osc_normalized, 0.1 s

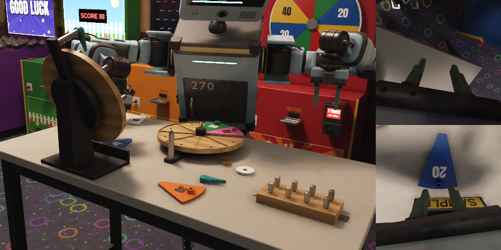R 502 -299 901, 24 -3 -97, 13 99 0, 40. L 362 399 1005, 0 0 -100, 22 97 0, 52. Base. Camera 1702 178 1304, -94 -17 -29, -19 98 3

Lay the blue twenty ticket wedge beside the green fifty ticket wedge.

[0.007, 0.000, -0.022, 0.000, 0.000, 0.000, 0.27, 0.000, 0.000, 0.000, 0.000, 0.000, 0.000, 0.05, 0.000, 0.000, 0.000]
